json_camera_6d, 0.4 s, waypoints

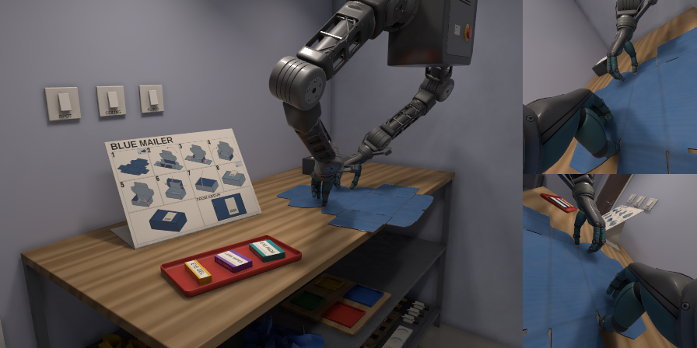R 321 44 1520, -18 97 18, -95 -13 -29, 42, tips 14 19 124, 21 76 125, 4 76 125, -12 77 122. L 212 86 1355, 0 91 42, 2 42 -91, 41, tips 14 -20 124, 21 -76 125, 4 -76 125, -12 -77 122. Base. Camera 1194, -2 -97 -23
{"right": {"position": [0.321, 0.044, 1.520], "rotation": [0.256, 0.220, -0.941, -0.949, -0.129, -0.289], "gripper": 0.042, "thumb": [0.014, 0.019, 0.124], "index": [0.021, 0.076, 0.125], "middle": [0.004, 0.076, 0.125], "ring": [-0.012, 0.077, 0.122]}, "left": {"position": [0.212, 0.086, 1.355], "rotation": [1.000, -0.003, 0.017, 0.017, 0.421, -0.907], "gripper": 0.041, "thumb": [0.014, -0.020, 0.124], "index": [0.021, -0.076, 0.125], "middle": [0.004, -0.076, 0.125], "ring": [-0.012, -0.077, 0.122]}, "base": [0.000, 0.000, 0.000]}

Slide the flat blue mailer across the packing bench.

{"right": {"position": [0.370, 0.054, 1.507], "rotation": [0.216, 0.220, -0.951, -0.960, -0.130, -0.248], "gripper": 0.050, "thumb": [0.016, 0.012, 0.125], "index": [0.021, 0.077, 0.125], "middle": [0.004, 0.076, 0.125], "ring": [-0.012, 0.077, 0.122]}, "left": {"position": [0.240, 0.093, 1.355], "rotation": [1.000, -0.007, -0.019, -0.014, 0.428, -0.904], "gripper": 0.048, "thumb": [0.019, -0.013, 0.125], "index": [0.021, -0.076, 0.125], "middle": [0.004, -0.076, 0.125], "ring": [-0.012, -0.077, 0.122]}, "base": [0.000, 0.000, 0.000]}
